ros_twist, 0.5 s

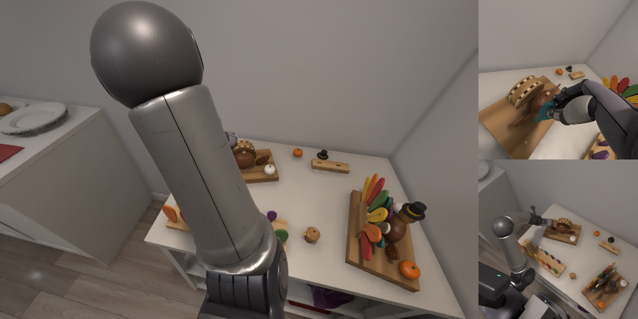R 217 -545 1027, 17 -33 -93, -88 -48 1, 1, tips 13 33 105, 20 47 105, 5 46 106, -9 36 47. Base. Head -78 45. Camera 68 -81 1455, 15 -69 -71, -98 -21 0

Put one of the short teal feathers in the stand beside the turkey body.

twist: {linear: {x: -0.033, y: -0.055, z: 0.012}, angular: {x: -0.05, y: -0.03, z: 0.72}}
gripper: {position: 0.001}
thumb: {thumb_x: 0.000, thumb_y: 0.000, thumb_z: 0.000}
index: {index_x: 0.000, index_y: 0.000, index_z: 0.000}
middle: {middle_x: 0.000, middle_y: 0.000, middle_z: 0.000}
ring: {ring_x: 0.000, ring_y: 0.000, ring_z: 0.000}
cmd_vel: {linear: {x: 0.000, y: 0.000}, angular: {z: 0.000}}
head: {pan: 0.00, tilt: 0.00}
